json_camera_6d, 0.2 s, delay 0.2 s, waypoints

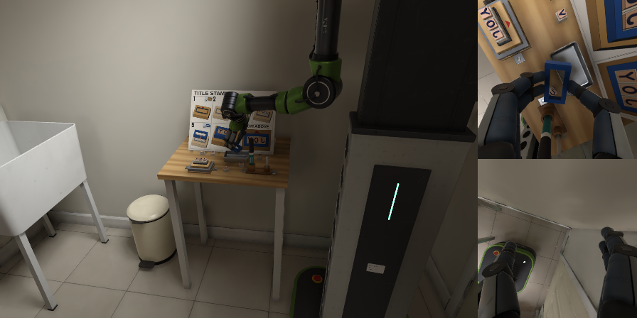R 795 -186 1312, 12 67 74, 95 -29 10, 126, tips 0 -75 146, 12 74 147, -12 74 147. L -20 -65 1287, -17 76 63, 63 -42 66, 29, tips 0 22 144, 12 -25 146, -12 -25 146. Base. Camera 652, -3 -88 -48
{"right": {"position": [0.795, -0.186, 1.312], "rotation": [-0.277, -0.690, 0.669, 0.953, -0.286, 0.099], "gripper": 0.126, "thumb": [0.000, -0.075, 0.146], "index": [0.012, 0.074, 0.147], "middle": [-0.012, 0.074, 0.147]}, "left": {"position": [-0.020, -0.065, 1.287], "rotation": [-0.762, -0.507, 0.404, 0.626, -0.415, 0.660], "gripper": 0.029, "thumb": [0.000, 0.022, 0.144], "index": [0.012, -0.025, 0.146], "middle": [-0.012, -0.025, 0.146]}, "base": [0.000, 0.000, 0.000]}

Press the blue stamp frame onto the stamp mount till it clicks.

{"right": {"position": [0.795, -0.186, 1.312], "rotation": [-0.277, -0.690, 0.668, 0.953, -0.286, 0.099], "gripper": 0.126, "thumb": [0.000, -0.075, 0.146], "index": [0.012, 0.074, 0.147], "middle": [-0.012, 0.074, 0.147]}, "left": {"position": [-0.141, -0.053, 1.258], "rotation": [-0.962, -0.183, 0.203, 0.269, -0.492, 0.828], "gripper": 0.015, "thumb": [0.000, -0.003, 0.133], "index": [0.012, -0.002, 0.139], "middle": [-0.012, -0.002, 0.138]}, "base": [-0.001, 0.000, 0.000]}
